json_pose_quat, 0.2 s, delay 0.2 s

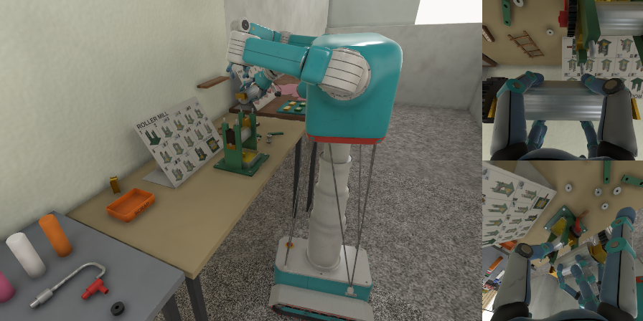R 455 -208 365, 0 33 -94, -97 22 7, 41, tips 0 -27 123, 92 0 112, 0 27 123, -96 0 109. L 391 -147 299, 72 -16 -68, -32 79 -53, 73, tips 0 45 123, 45 0 123, 0 -42 123, -43 0 123. Base. Camera 98 994 619, 26 -83 -49, -96 -26 -6
{"right": {"position": [0.455, -0.208, 0.365], "rotation": [0.105, -0.612, 0.773, 0.131], "gripper": 0.041, "thumb": [0.000, -0.027, 0.123], "index": [0.092, 0.000, 0.112], "middle": [0.000, 0.027, 0.123], "ring": [-0.096, 0.000, 0.109]}, "left": {"position": [0.391, -0.147, 0.299], "rotation": [0.350, -0.259, 0.879, -0.195], "gripper": 0.073, "thumb": [0.000, 0.045, 0.123], "index": [0.045, 0.000, 0.123], "middle": [0.000, -0.042, 0.123], "ring": [-0.043, 0.000, 0.123]}, "base": [0.000, 0.000, 0.000]}

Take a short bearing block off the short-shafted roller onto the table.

{"right": {"position": [0.393, -0.228, 0.353], "index": [0.096, 0.000, 0.108], "middle": [0.000, 0.028, 0.123]}, "left": {"position": [0.389, -0.147, 0.302], "rotation": [0.350, -0.260, 0.878, -0.198], "gripper": 0.058, "thumb": [0.000, 0.024, 0.118], "index": [0.009, -0.001, 0.112], "middle": [0.006, -0.009, 0.112], "ring": [-0.012, 0.000, 0.114]}}
